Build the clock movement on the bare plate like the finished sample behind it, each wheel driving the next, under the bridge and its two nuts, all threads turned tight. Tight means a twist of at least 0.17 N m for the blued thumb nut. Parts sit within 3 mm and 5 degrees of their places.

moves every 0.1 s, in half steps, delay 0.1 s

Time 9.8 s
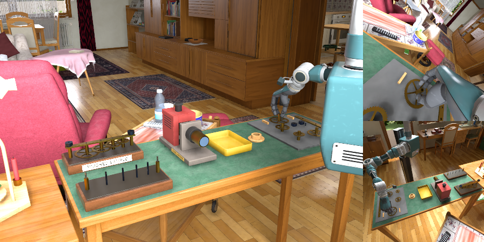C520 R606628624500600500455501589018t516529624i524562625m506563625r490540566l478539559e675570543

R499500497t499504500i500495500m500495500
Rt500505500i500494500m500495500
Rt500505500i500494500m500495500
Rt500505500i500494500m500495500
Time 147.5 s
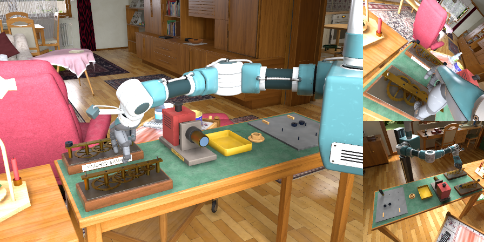C520 R455610484500600500455500589061t516501622i518598624m505556610r490540566l479539560e533561512

Rt501488501i506506500m502549515
Rt500495499i504502500m501527502
Rt500498500i502501500m500511500
hold
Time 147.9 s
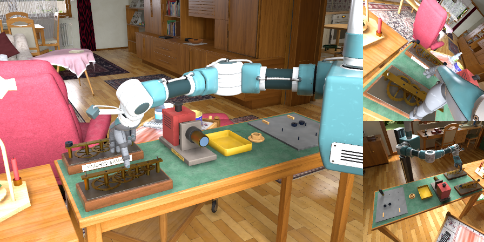C520 R455610484500600500455500589096t515489623i524606624m506605625r490540566l479539560e533561512

Rt500499500
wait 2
R503496499i500498501
R503486499t500506501i500490501m500494500
R503470499t500511501i500485501m500489500
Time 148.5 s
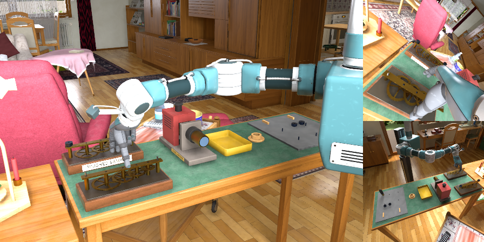C520 R455610484500600500455500589096t515488623i524605625m506606625r490540566l479539560e533560512

R503442499t500511501i500488500m500488500
R508420505t500512500i500490500m500488500e505452508
R524408518t500512500i500489500m500488500e513428525
R542412531t500512500i500495500m500488500e525432546
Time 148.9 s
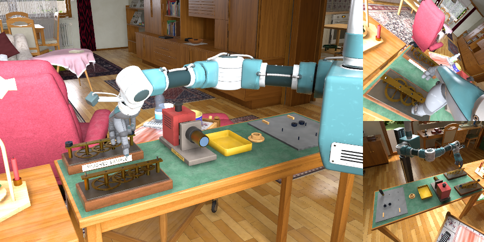C520 R456597485500600500455500589072t515503624i524588626m506591625r490540566l479539560e534551514

R565432547t500506500i500496500m500495500e538450571
R579458558t500504500i500497500m500495500e552458587
R588480566i500498500m500499500e564456591
R590494568t500506500i500496500m500496500r500501498l500500498e569458585
